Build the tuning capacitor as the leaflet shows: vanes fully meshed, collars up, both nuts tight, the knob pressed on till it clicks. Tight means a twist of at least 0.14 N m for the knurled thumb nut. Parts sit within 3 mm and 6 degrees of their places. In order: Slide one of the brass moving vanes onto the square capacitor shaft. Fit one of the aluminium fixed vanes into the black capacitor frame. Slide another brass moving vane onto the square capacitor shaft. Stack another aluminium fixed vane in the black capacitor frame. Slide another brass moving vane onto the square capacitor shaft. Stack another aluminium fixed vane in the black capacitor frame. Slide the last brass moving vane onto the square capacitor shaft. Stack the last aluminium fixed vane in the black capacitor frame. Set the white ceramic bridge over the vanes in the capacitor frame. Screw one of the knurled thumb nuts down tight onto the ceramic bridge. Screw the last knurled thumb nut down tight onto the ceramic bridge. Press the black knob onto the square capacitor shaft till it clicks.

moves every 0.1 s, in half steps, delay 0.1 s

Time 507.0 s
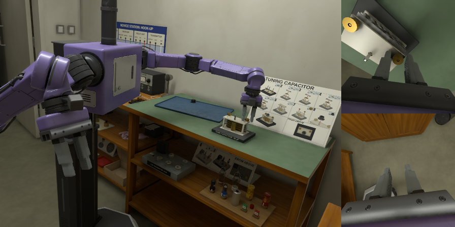C519 R456576370533591474440499420031e374571416 L602601554500600500600500492032e531542597

L500500500500376500500
L500500500500376500500
L500500500500376500500
L500500500500384500500
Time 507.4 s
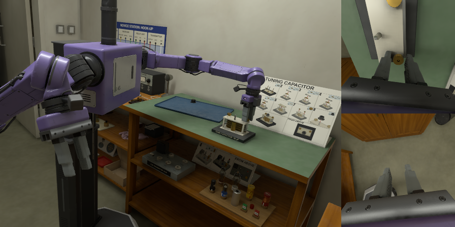C519 R456576370533591474440499420031e374571416 L602601554500600500575500566032e531543597

L500500502500420500500
hold
hold
L500500500500500500469
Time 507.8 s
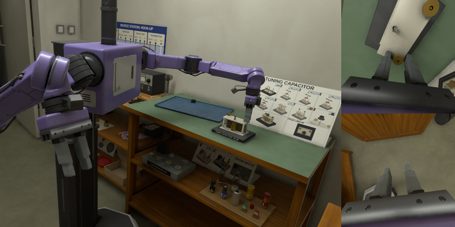C519 R456576370533591474440499420031e374571416 L602601554500600500538500592032e531544598

hold
hold
hold
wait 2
L500500500500544500500e502502498
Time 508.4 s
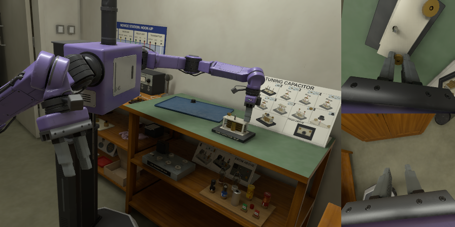C519 R456576370533591474440499420031e374571416 L602601554500600500539500592020e531544598

L500500500500588500500
L500500500500618500500
L500500500500624502500
L500500500500624502500
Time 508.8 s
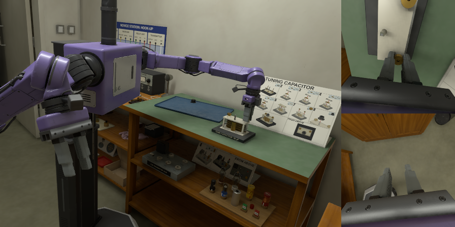C519 R456576371533591474440499420031e374571416 L602601554500600500574500567020e531544598

L500500500500624500500
L500500500500624500500
L500500500500624500500
L500500500500624500500
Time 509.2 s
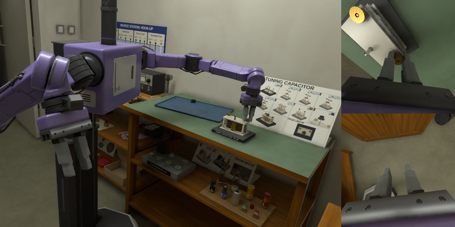C519 R456576370533591474440499420031e374571416 L602601554500600500600500493020e531542597

L500498500500624500500
L500498500500626500500
L500500500500496500500
hold
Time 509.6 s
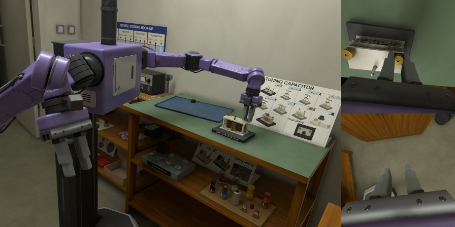C519 R456576370533591474440499420031e374571416 L603601554500600500565500424020e531540597

hold
hold
hold
L500500500500516500500
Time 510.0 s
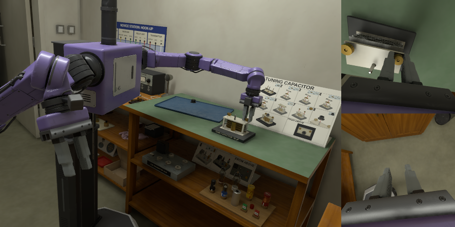C519 R456576371533591474440499420031e374571416 L603601554500600500579500439020e531540597

L500500500500536500500
L500500500500552500500
L500500500500556500500
L500500500500558500500
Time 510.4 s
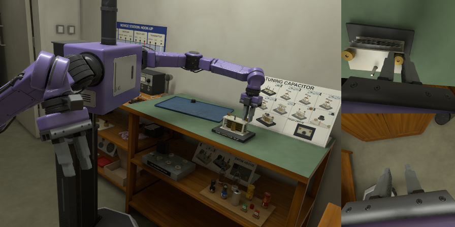C519 R456576370533591474440499420031e374571416 L603601554500600500568500427020e531540597

L500500500500554500500
L500500500500538500500
hold
hold
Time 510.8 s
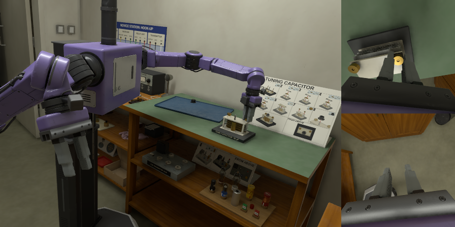C519 R456576370533591474440499420031e374571416 L603601554500600500542500409021e531539597

hold
L500500500500502500510
hold
hold
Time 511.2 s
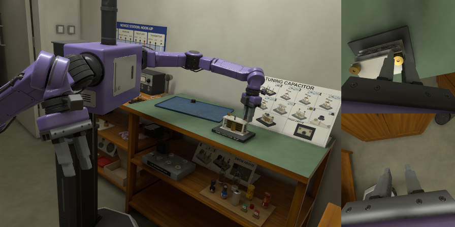C519 R456576370533591474440499420031e374571416 L603601554500600500540500408030e531539597

hold
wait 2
L498476502
L496452510
L484440539502498496500
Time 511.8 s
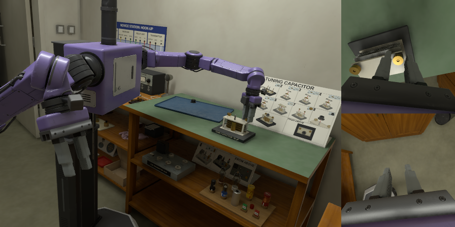C519 R456576370533591474440499420031e374571416 L603601554500600500540500408031e531538597

L470446574504496492500
L459466604506494490500
L454486618507494488500
L452502623507492488500
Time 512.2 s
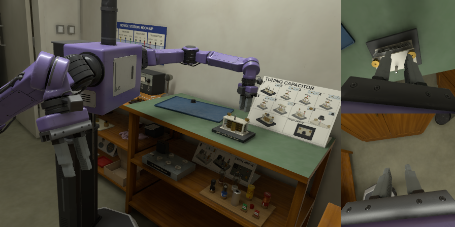C519 R456576370533591474440499420031e374571416 L598591565505600502541500409031e526533611

L450506623507492488500
L450506623507492490500
L450506623507494490500
L450508623507494488500
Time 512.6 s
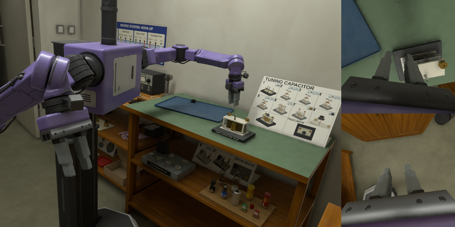C519 R456576370533591474440499420031e374571416 L589591588513599507546500411031e512534630

L452510623507494488500
L452510623507492488500
L452510623509492490500
L450510621509492488500
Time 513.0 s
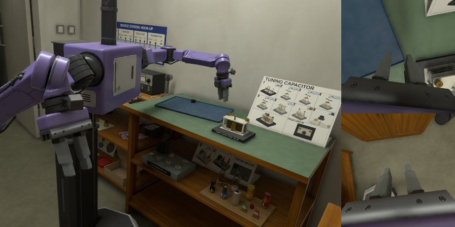C519 R456576371533591474440499420031e374571416 L580593611521597512549500413031e495539643

L452512621509494488511
L452512621507494488500e405524525
L452512623507492488500e411520516
L450512623509492488500e412518510
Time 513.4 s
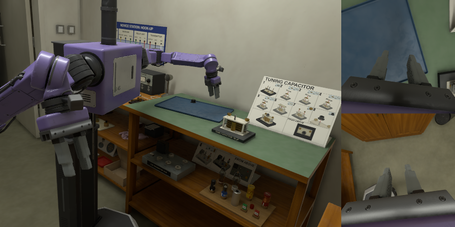C519 R456576371533591474440499420031e374571416 L572595634528594518553500415042e476545650

L450512621509492488500e412516506
L452514621509492488500e420520500
L452514621509492490500e426522496
L452516621509494488500e433524491
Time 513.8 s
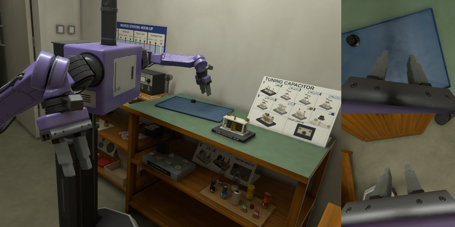C519 R456576370533591474440499420031e374571416 L562597656535591524557500418042e460548651

L452520619509494488500e441520491
L454526614507494490500
L459532600507494490500
L471538571
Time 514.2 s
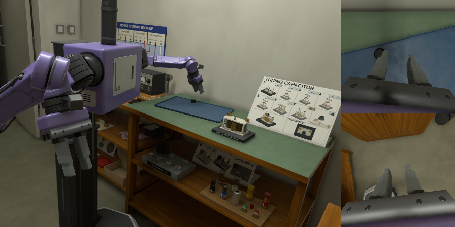C519 R456576371533591474440499420031e374571416 L554601679540586531560500420042e449552650

L484538539504496496500
L495526514
hold
hold
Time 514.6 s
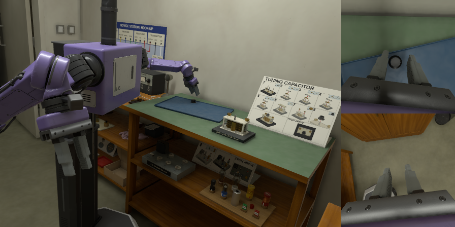C519 R456576371533591474440499420031e374571416 L550607688542584534562500422042e445556649

hold
L498516500
L498536500
L498550500
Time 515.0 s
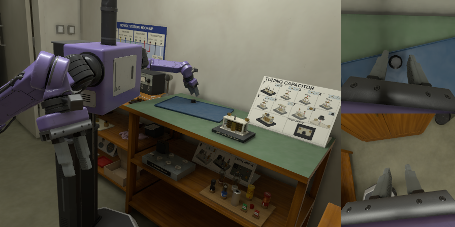C519 R456576370533591474440499420031e374571416 L550609688542584534562500422042e445556649

L500552500500500498500
L500540500
L500524500
L500510498
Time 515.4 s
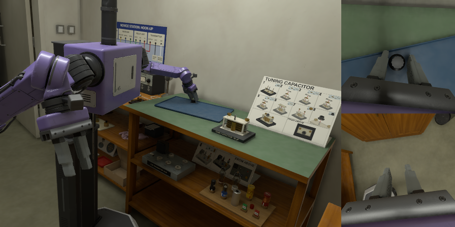C519 R456576371533591474440499420031e374571416 L550618689543584534562500422042e446558648

hold
hold
L500500500500500500460
L500500500500500500460
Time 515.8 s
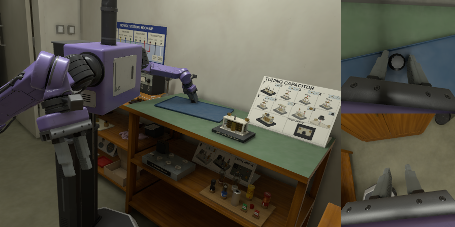C519 R456576371533591474440499420031e374571416 L549619688543584534562500422039e446559648

L500500500500500500472
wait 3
L500478498
L504454490500502500500
L512436463500508500500
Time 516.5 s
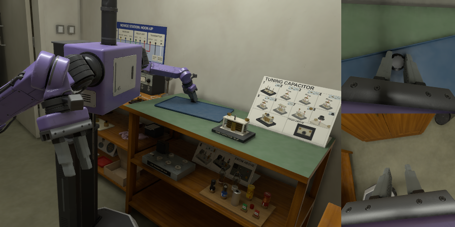C519 R456576371533591474440499420031e374571416 L549616688543584534562500422028e446559648

L521430435500514500500
L530436408500520500500
L535446394500524502500
L536458386500526502500
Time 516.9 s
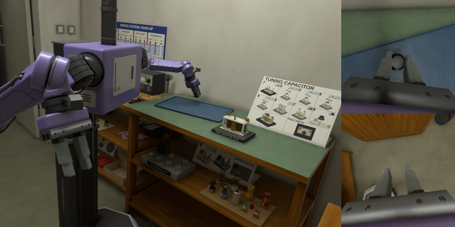C519 R456576370533591474440499420031e374571416 L553604675546584530555500416028e445555648

L538462382500526500500
L538466382498524500500
L538466382498526500500
L536470382500526500500
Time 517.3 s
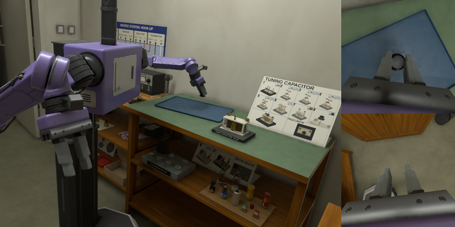C519 R456576371533591474440499420031e374571416 L560597654550584522541500409028e449553650

L536472380500526500500
L538474380500526500500
L538476380498526500500
L538478380498526500500
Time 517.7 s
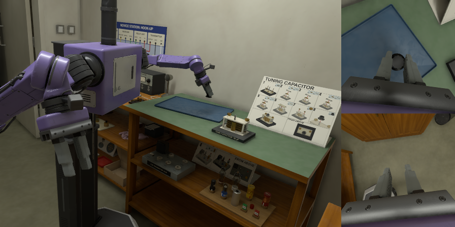C519 R456576371533591474440499420031e374571416 L567592631553584514525501403028e457551651

L538480378498526500500
L536484378500526500500
L536486378500526500500
L536488378500526500500
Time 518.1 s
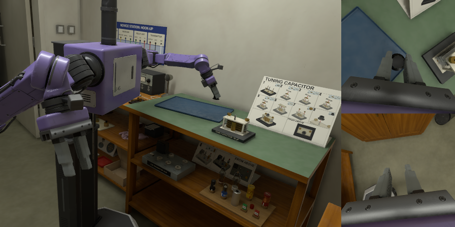C519 R456576371533591474440499420031e374571416 L574588609554584505508500400028e471547651

L538490378498526500500
L538492378498526498500
L536494378500528498500
L536498378500528500500
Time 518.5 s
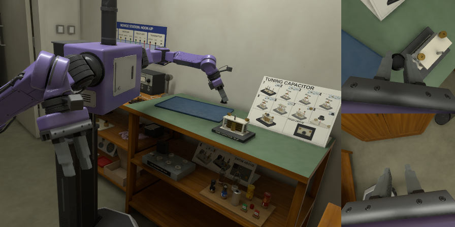C519 R456576371533591474440499420031e374571416 L581587586554584495492500400028e488542646

L536500380500526500500
L534506386498524500500
L529512398498522498500e566486449
L520520427498516500500e546498462
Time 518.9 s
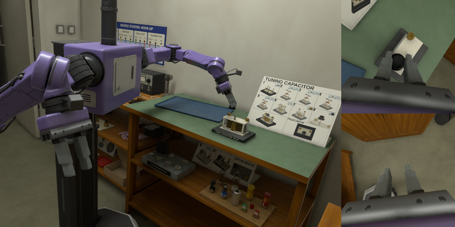C519 R456576370533591474440499420031e374571416 L587587563552584487475500403028e504535637

L514522457498510500500e529504475
L507516484e512508491
Le504502496
L500500500500500498500
